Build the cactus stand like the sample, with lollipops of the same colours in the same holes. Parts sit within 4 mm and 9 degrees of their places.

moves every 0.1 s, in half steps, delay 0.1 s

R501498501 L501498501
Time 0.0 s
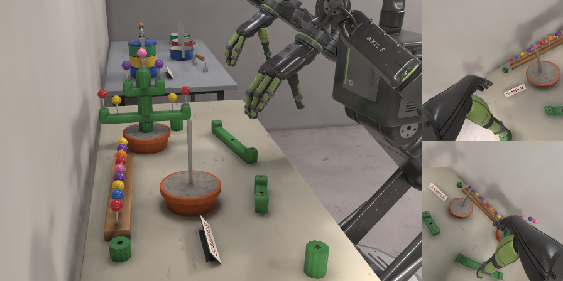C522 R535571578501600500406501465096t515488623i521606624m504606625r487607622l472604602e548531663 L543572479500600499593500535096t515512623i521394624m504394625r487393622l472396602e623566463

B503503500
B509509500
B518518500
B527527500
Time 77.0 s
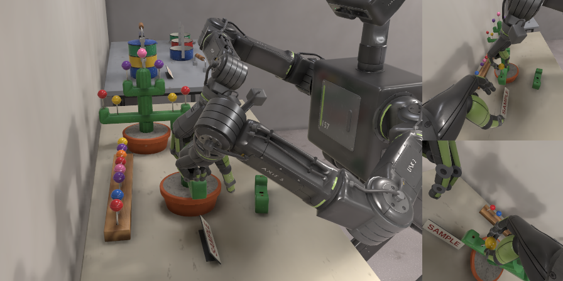C522 R499611493510599513403513479023t515526625i524564626m507565625r490541560l478541555e512552570 L512600449529591529570501429058t515490625i524416626m506417625r490460566l479460559e578593414

hold
hold
R503496503
hold
R503498503
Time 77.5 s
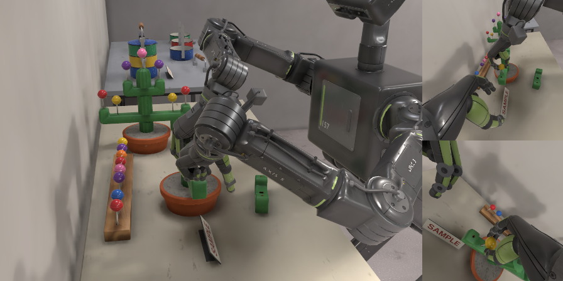C522 R499611494510599513403513479023t515526625i524564626m507565625r490541560l478541555e512552570 L512600449529591529570501429058t515490625i524416626m506417625r490460566l479460559e578593414

R503498503
Rt502506499i500497500m499498499
hold
hold
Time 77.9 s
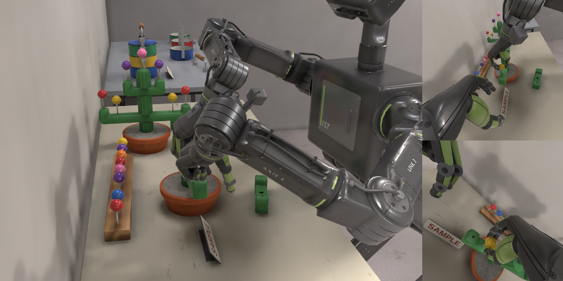C522 R499611494510599513403513479023t516526625i524564626m506565625r490541560l478541555e512552570 L512600449529591529570501429058t515490625i524416626m506417625r490460566l479460559e578593414

Rt500503499i500498499m500499499
Rt499500500i500500499m501500500
Rt499497500i500502500m501502501
Rt499496500i499505500m500505501
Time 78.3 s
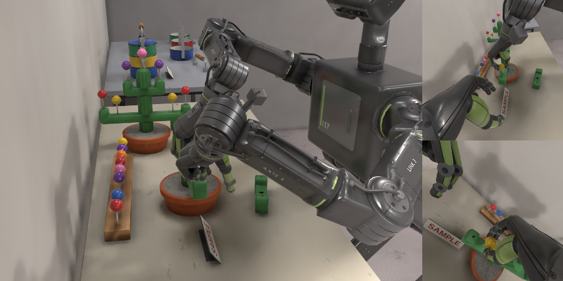C522 R499611494510599513403513479024t516525625i524564626m506565625r490541560l478541555e512552570 L512600449529591529570501429058t515490625i524416626m506417625r490460566l479460559e578593414

Rt500490500i500513500m500511500r500500501l500500501
Rt500493500i500511500m500509500r500499503l500500502
Rt500496500i500507500r500499504
Rm500501500r500499504l500500502
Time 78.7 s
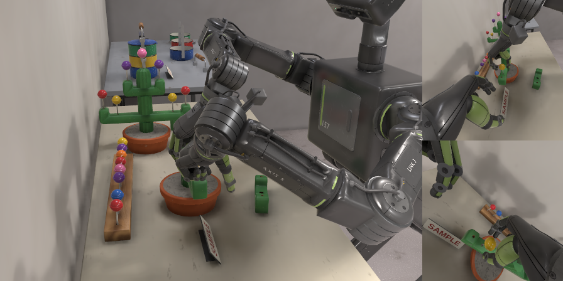C522 R499611494510599513403513479043t515517625i524576626m507575625r490540562l478540556e512552570 L512600449529591529570501429058t515490625i524416626m506417625r490460566l479460559e578593414

Rr500500502
Rr500500502l500500501
R500496503i500499500l501500501
R500492503t500501500
R501478501
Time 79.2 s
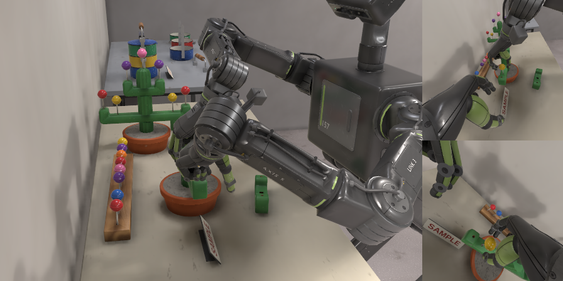C522 R499611494510599513403513479043t515517625i524576626m507575625r490540565l478540558e512552570 L512600449529591529570501429058t515490625i524416626m506417625r490460566l479460559e578593414

R501458501l500499501
R501456501e510478499
R501476501
hold
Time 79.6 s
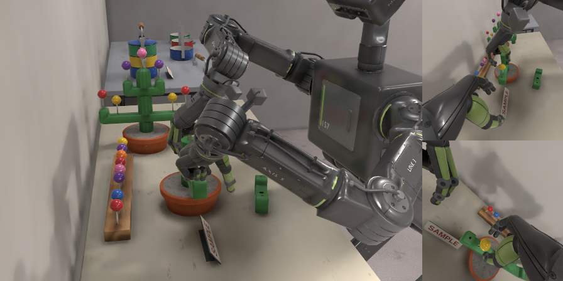C522 R499605493510599513403513479042t515518625i524575626m507575625r490540566l478540559e513548570 L512600449529591529570501429058t515490625i524416626m506417625r490460566l479460559e578593414

hold
Rl501500501
hold
hold
R472494512500504500500t500495500i500505500m500505500
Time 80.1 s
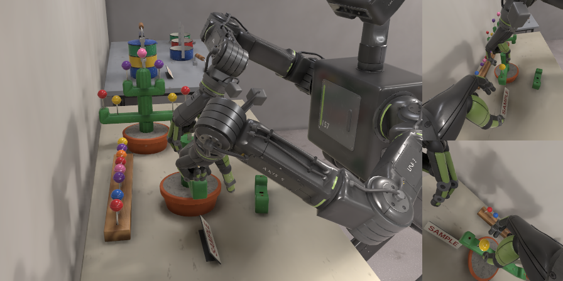C522 R499603493510599513403513479042t515518625i524575626m507575625r490540566l479539560e513548570 L512600449529591529570501429058t515490625i524416626m506417625r490460566l479460559e578593414

R441492523499506501500
R423492539497510503500
R418494552497516503500
R421494560497518503500e495506540
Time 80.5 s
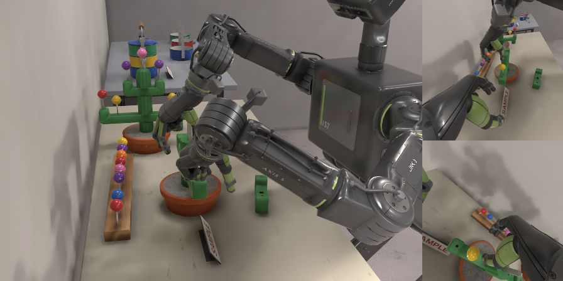C522 R490603496510599512402512482050t515514625i524579626m507580626r490540566l479539560e512550574 L512600449528591529570501429058t515490625i524416626m506417625r490460566l479460559e578593414

R426496564496518504500e495506542
R430498568497518506500e495510545
R434500573499518504500e496512544
R437502575497518503500e498512545
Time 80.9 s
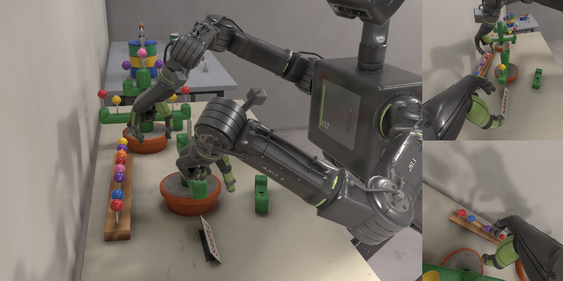C522 R471602511509599509400509497052t515514625i524580626m507580625r490540566l479539560e510551584 L512600449528591529570501429058t515490625i524416626m506417625r490460566l479460559e578592414

R438504577496520504500e499512544
R441506580497520506500e500514545
R444508582497518506500e500516542
R447510582497518506500e502516541 Le503494500
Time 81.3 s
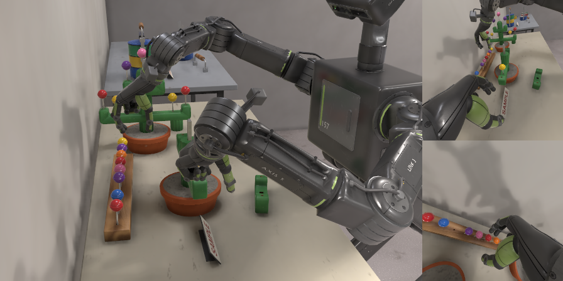C522 R459603525507600506401507510052t515514625i524580626m507580625r490540566l479539560e510554594 L512600449529591529570501429058t515490625i524416626m506417625r490460566l479460559e578593414

R450514582499518504500e503516540
R454516584499518504500e503518540
R458518585496518504500e505520541
R462522587496518504500e506522542
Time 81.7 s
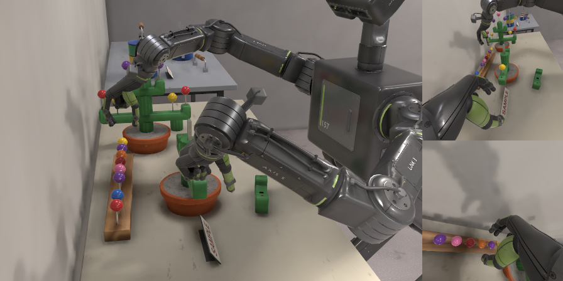C522 R445607546504600503403503525052t515514625i524580626m507580625r490540566l479539560e511558603 L512600449528591529570501429058t515490625i524416626m506417625r490460566l479460559e578592413

R468528589499518504500e507522541
R475534588499516504500e510522544
R484538585499514504500e513526547
R493536569499510504500e513522541
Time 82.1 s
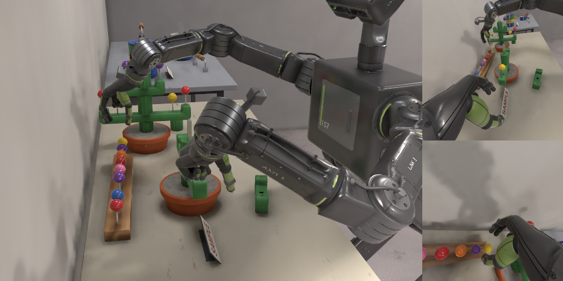C522 R438613565502600501407502537052t515514625i524580626m507580625r490540566l479539560e513562613 L512600449529591529570501429058t515490625i524416626m506417625r490460566l479460559e578592413

R502532552
R504516527500502500500
R504504507
hold
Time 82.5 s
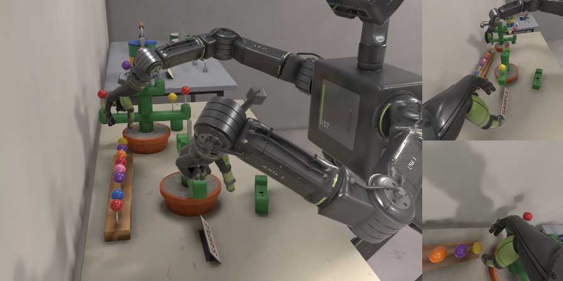C522 R437620577500600500409500541052t515514625i524580626m507580625r490540566l479539560e516566621 L512600450529591529570500429058t515490625i524416626m506417625r490460566l479460559e578592413

hold
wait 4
R501496499
hold
hold
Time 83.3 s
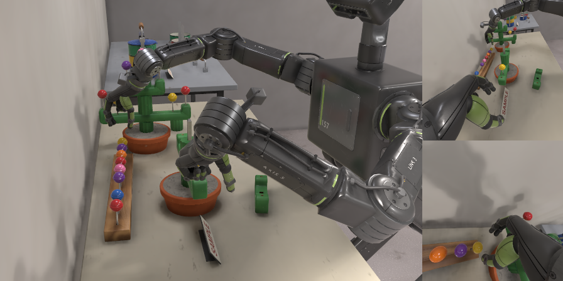C522 R437620576501600500409501542052t515514625i524580626m507580625r490540566l479539560e516566621 L512600449529591529570500429058t515490625i524416626m506417625r490460566l479460559e578592413

hold
R504522490t500506500i500494500m500495500
R506548483
R504556487t500507500i500494500m500495500
R501548496t500506500i500493500m500495500
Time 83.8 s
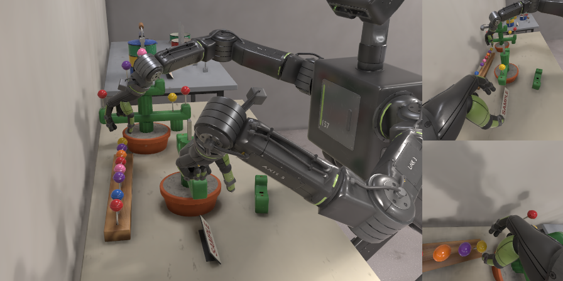C522 R437625575501600500409501542044t515517625i524576626m507577625r490540566l479539560e515568620 L512600449529591529570501429058t515490625i524416626m506417625r490460566l479460559e578592413

R501536499i500493500m500495500
R503522500t500505500i500493500m500495500
R503508500t500505500i500492500m500494500
Rt500506500i500492500m500495500
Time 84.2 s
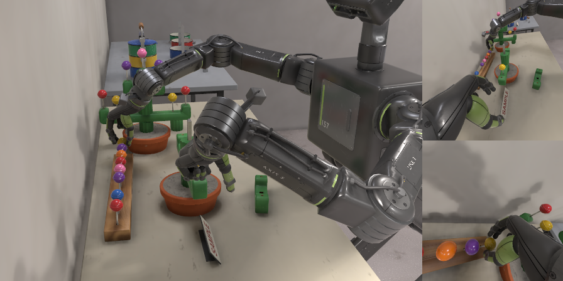C522 R437634574501600500409501542032t515523625i524568626m507571625r490540566l479539560e514572619 L512600450529591529570500429058t515490625i524416626m506417625r490460566l479460559e578592413

Rt500506499i500492499m500494499
Rt500501499i500497499m500494500
Rm500497500
Rt500508498i499495498m500499499l500500499
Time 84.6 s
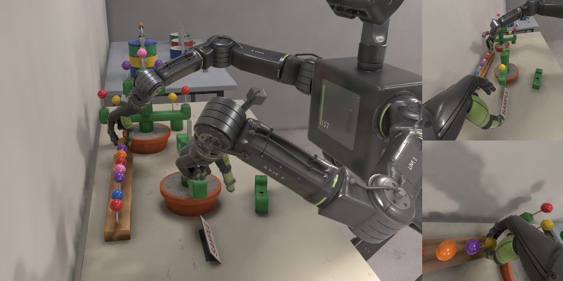C522 R438635574501600500409501542024t515526625i524563626m507566625r490540566l479539560e514572619 L512600449529591529570500429058t515490625i524416626m506417625r490460566l479460559e578592413

Rt501514497i499493498m500499498r500500498l500500498
Rt501516496i499492498m499497498r500500497l500500497
R503492500t502513497
R503468500t502510498i498493498r500500497l501500497e501480496
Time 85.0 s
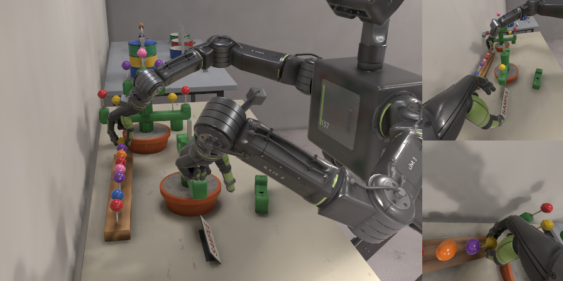C522 R437635574501600500409501542021t514528624i525562626m507566625r490540564l479540558e514572619 L512600449529591529570500429058t515490625i524416626m506417625r490460566l479460559e578592413

R503442500t502508499m500496499r500500497
R504424499t502507499i498494499m500497499l501501498
R507418499501498501500t502507499r500500497l500500498
R511410494501494501500m500498500r500501498l500501498
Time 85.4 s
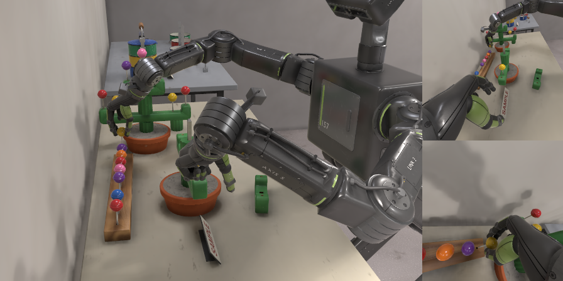C522 R438624574500600500409500542021t515527625i524562626m506565625r490540561l479540555e515567619 L512600449529591529570500429058t515490625i524416626m506417625r490460566l479460559e578592413

R518402490500492500500t501507499
R528398486501490499500r500502500e513460498
R537402480501486499500i499495498l500500501e514456497
R546406473503484500500t501506498m500499499
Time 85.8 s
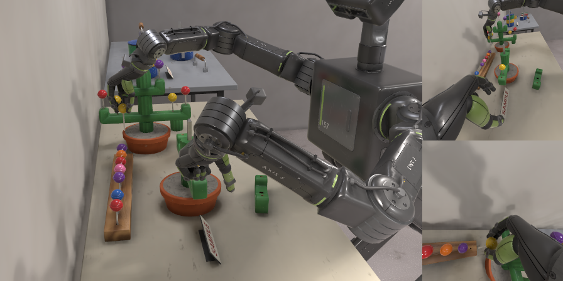C522 R441604572500600500407500537021t515527625i524561626m506565625r490541559l479541553e517560620 L512600449529591529570500429058t515490625i524416626m506417625r490460566l479460559e578592413

R556414468503482500500
R566426461501478499500
R573438457501476499500t501506499
R580454453503476500500
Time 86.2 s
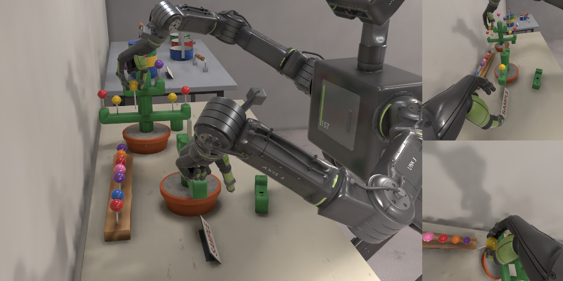C522 R452585565500600502403500523021t515527624i524561626m506565625r490542560l478541554e521553621 L512600449529591529570500429058t515490625i524416626m506417625r490460566l479460559e578592413

R586468450503474500500r500500501e513478501
R589488447501472499500i500496499e511482503
R589506447501474499500
R583526450501474499500
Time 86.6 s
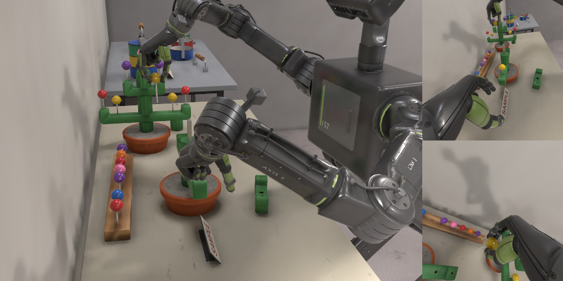C522 R470579554499600504400499503021t515527624i524561626m506565625r490542560l478541554e524548621 L512600449529591529570501429058t515490625i524416626m506417625r490460566l479460559e578592413

R576546454501474499500
R563568461501476499500
R548578471501482499500e490518499
R528574483501488499500e490518499
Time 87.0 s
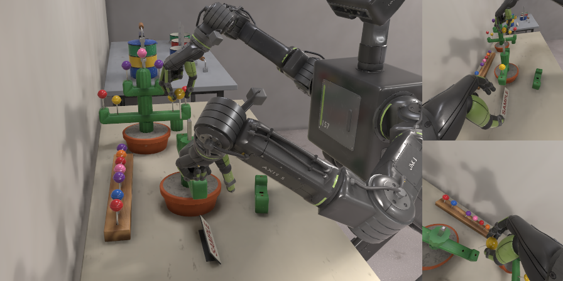C522 R486586544499600505401500486021t515527624i525561626m506565625r490542561l479541554e523550621 L512600449529591529570501429058t515490625i524416626m506417625r490460566l479460559e578592413

R514562491
R507536499
hold
hold
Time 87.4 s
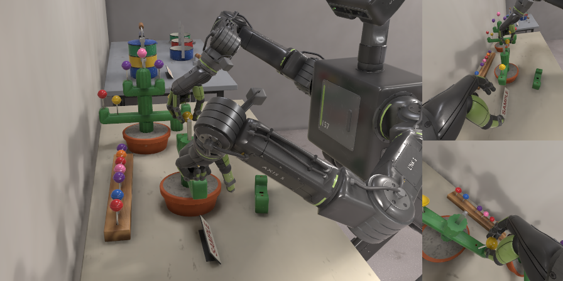C522 R491602541499600506402501479021t515527624i525561626m506565625r490542561l479541554e521554621 L512600449529591529570501429058t515490625i524416626m506417625r490460566l479460559e578592413

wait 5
R501498501
hold
hold
R501500501
hold
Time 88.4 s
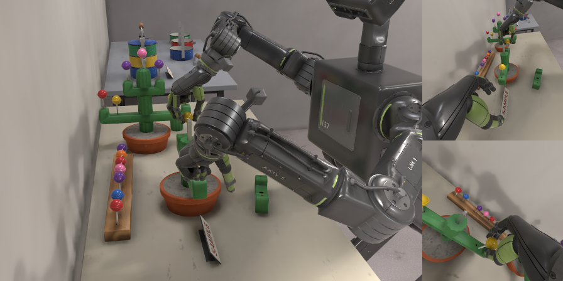C522 R491602541499600506402501479021t515527624i525561626m506565625r490542561l479541554e521554621 L512600449529591529570501429058t515490625i524416626m506417625r490460566l479460559e578592413

R501498501
hold
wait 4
R499506493497500503500
R494512486496500507500
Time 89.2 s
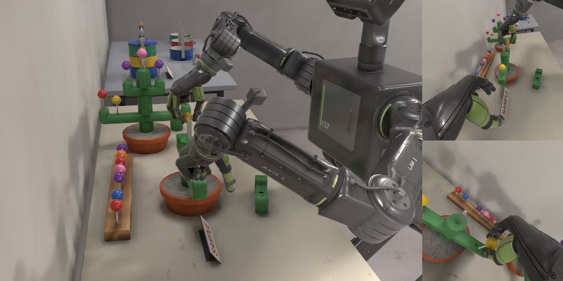C522 R491602541499600505402500479021t515527624i525561626m506565625r490542561l479541554e521554621 L512600449529591529570501429058t515490625i524416626m506417625r490460566l479460559e578592413

R494514492
R496510499
R497510503499500501500
R499508504
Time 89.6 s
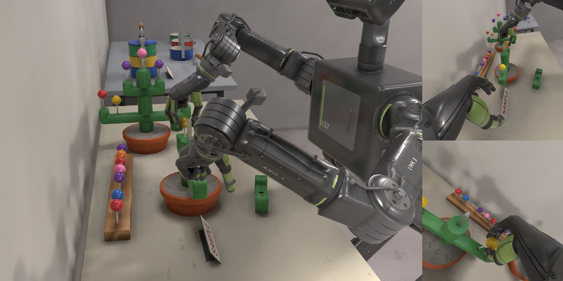C522 R489605539497600504402497479021t515527624i525561626m506565625r490542561l479541554e519555620 L512600449529591529570501429058t515490625i524416626m506417625r490460566l479460559e578592413

R500508503
R501508501
R501506501
hold
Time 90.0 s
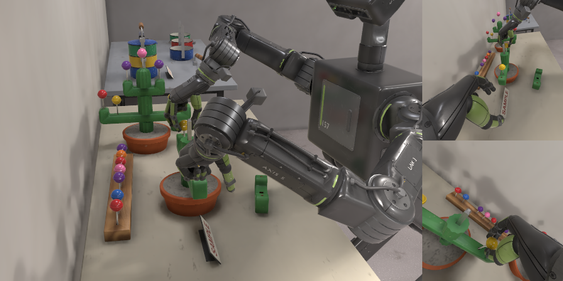C522 R489607540496600503402497479021t515527624i525561626m506565625r490542561l479541554e519557621 L512600449529591529570501429058t515490625i524416626m506417625r490460566l479460559e578592413

hold
hold
R503506497506500494500
R504516493511500491500
R504516493511498494500
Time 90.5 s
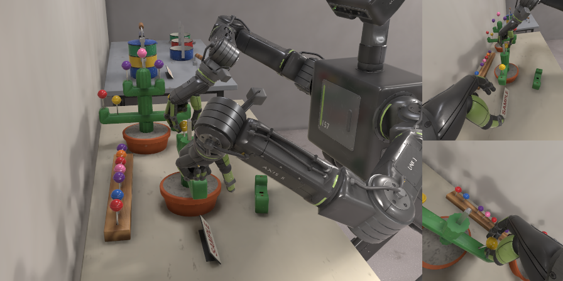C522 R489608540497600504402497479021t515527624i525561626m506565625r490542561l479541554e519557620 L512600449529591529570501429058t515490625i524416626m506417625r490460566l479460559e578592413

R503510497507500496500
R503502500503500497500
hold
hold
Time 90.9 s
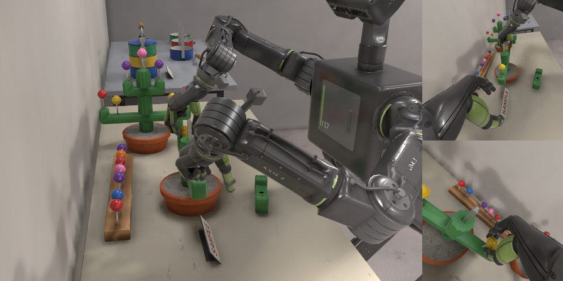C522 R489611539502599511402504479021t515528624i525561626m506565625r490542561l479541554e517556617 L512600449529591529570501429058t515490625i524416626m506417625r490460566l479460559e578592413

hold
R503498500
R504498501
hold
hold
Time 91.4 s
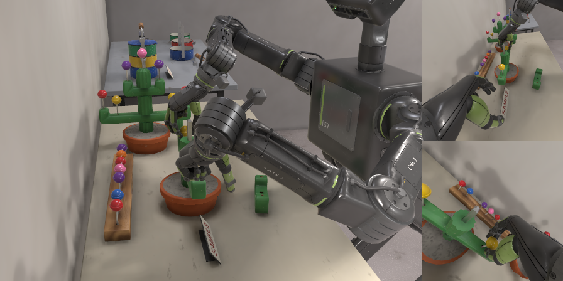C522 R490611539502599511402504478021t515528624i525561626m506565625r490542561l479541554e517556617 L512600449529591529570501429058t515490625i524416626m506417625r490460566l479460559e578592413

hold
Rt500502500i499498500
Rt500499500i500499500m500499500
Rt500498500i500502500m500502500
Rt500496500i500504500m500505500
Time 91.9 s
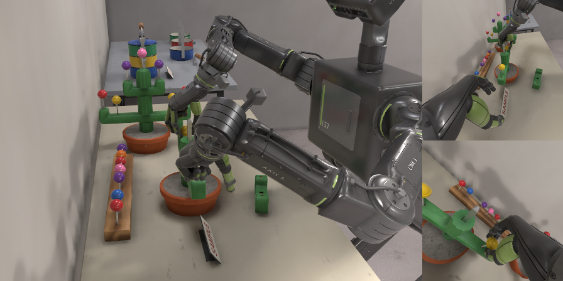C522 R490611539502599511402504478022t515526625i525561626m506565625r490542561l479541554e517556617 L512600449529591529570501429058t515490625i524416626m506417625r490460566l479460559e578592413

Rt500490500i501516499m500512500r500500501l500499501
Ri500514499r500500502l500499503
Rt500495499i499509499m500505500l500499504
Rr500500502
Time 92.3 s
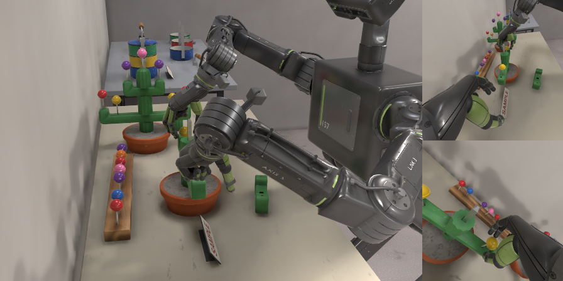C522 R490611539502599511402504478041t515519625i525573625m506575625r490541561l478540555e517556617 L512600449529591529570501429058t515490625i524416626m506417625r490460566l479460559e578592413

Rt500501500r500500502
Rl501500501
R501496501r500500502
R501492501l500500501
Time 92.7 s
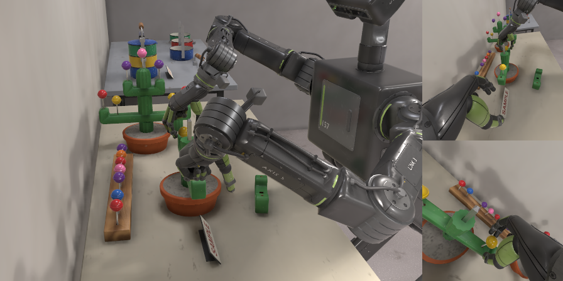C522 R490611539502599511402504478043t515518624i524576625m506576625r490541564l479539559e517556617 L512600449529591529570501429058t515490625i524416626m506417625r490460566l479460559e578592413

R501478499r500499501
R501458499e508476494
R503456500r500499501
R503476500
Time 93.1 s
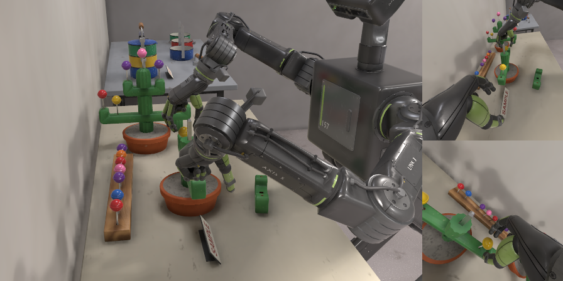C522 R490605538501599511402504478043t515518624i524576625m506576625r490541565l478539559e518554616 L512600449529591529570501429058t515490625i524416626m506417625r490460566l479460559e578592413

hold
hold
hold
hold
L476498516499498504500t500497500i500503500m500503500
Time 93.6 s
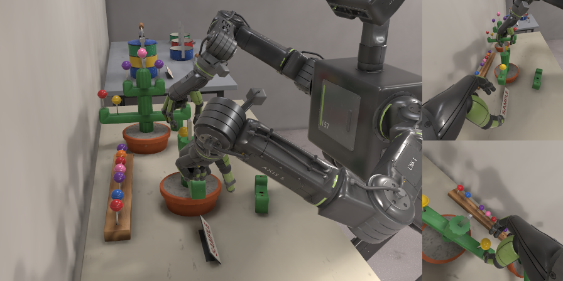C522 R490604538502599511402504478043t515518624i524576625m506576625r490540566l478539559e518553616 L512600449529591529570501429058t515490625i524416626m506417625r490460566l479460559e578592413

L448500533497494509500i500501500m500502500
L428504544493488513500i500503500m500502500
L423508547492482517500t501496500m500502500
L424512549492478523500t500500499i500500499m500501500
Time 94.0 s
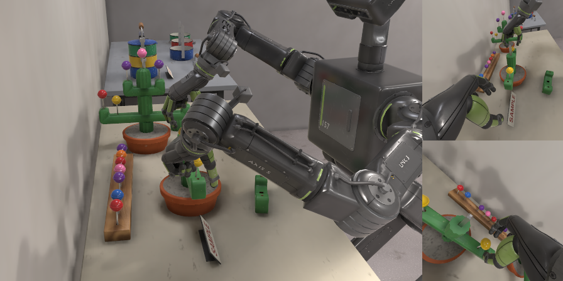C522 R490604538502599511402504478043t515518624i524576625m506576625r490540566l478539559e518553616 L502601455522594528573503432054t515487625i524418626m506419625r490460566l479460559e572591418

L425516547490478524500t500495499i500502499m500503499r500500499
L425522547489476526500t500501500i500501500m501500500r499500500
L425528547489476526500m500499500
L427532546490478524500r500500501
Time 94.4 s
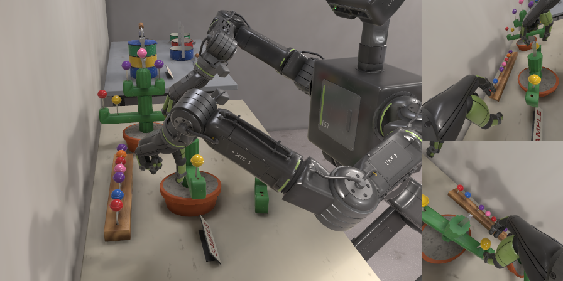C522 R490604538502599511402504478043t515518624i524576625m506576625r490540566l478539559e518552616 L484605465502597522582511444048t515484624i524420625m506421625r490460565l479460559e566593423

L427536546492480523500e478514528
L427540546493480521500
L430540543493482518500
L442538536494488514500
